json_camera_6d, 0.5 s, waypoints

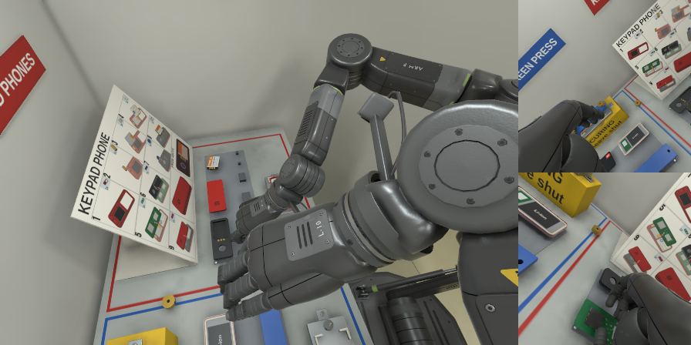R -9 166 651, 3 67 74, -98 17 -12, 18, tips 17 24 107, 17 70 108, 7 44 74, -10 40 66, -21 39 60. L 29 121 311, 3 67 74, 100 -5 1, 96, tips 15 12 123, 21 -106 124, 4 -106 125, -13 -107 122, -28 -104 102. Base. Camera 1470, -3 -67 -74
{"right": {"position": [-0.009, 0.166, 0.651], "rotation": [0.203, 0.724, -0.659, -0.979, 0.169, -0.116], "gripper": 0.018, "thumb": [0.017, 0.024, 0.107], "index": [0.017, 0.070, 0.108], "middle": [0.007, 0.044, 0.074], "ring": [-0.010, 0.040, 0.066], "little": [-0.021, 0.039, 0.060]}, "left": {"position": [0.029, 0.121, 0.311], "rotation": [-0.041, -0.743, 0.668, 0.999, -0.050, 0.005], "gripper": 0.096, "thumb": [0.015, 0.012, 0.123], "index": [0.021, -0.106, 0.124], "middle": [0.004, -0.106, 0.125], "ring": [-0.013, -0.107, 0.122], "little": [-0.028, -0.104, 0.102]}, "base": [0.000, 0.000, 0.000]}

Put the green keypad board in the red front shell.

{"right": {"position": [-0.007, 0.175, 0.661], "rotation": [0.203, 0.725, -0.659, -0.979, 0.169, -0.116], "gripper": 0.018, "thumb": [0.016, 0.024, 0.106], "index": [0.017, 0.070, 0.108], "middle": [0.007, 0.044, 0.074], "ring": [-0.010, 0.040, 0.066], "little": [-0.021, 0.039, 0.059]}, "left": {"position": [0.029, 0.121, 0.311], "rotation": [-0.041, -0.743, 0.668, 0.999, -0.049, 0.006], "gripper": 0.096, "thumb": [0.015, 0.012, 0.123], "index": [0.021, -0.106, 0.124], "middle": [0.004, -0.106, 0.125], "ring": [-0.013, -0.107, 0.122], "little": [-0.028, -0.104, 0.102]}, "base": [0.000, 0.001, 0.000]}
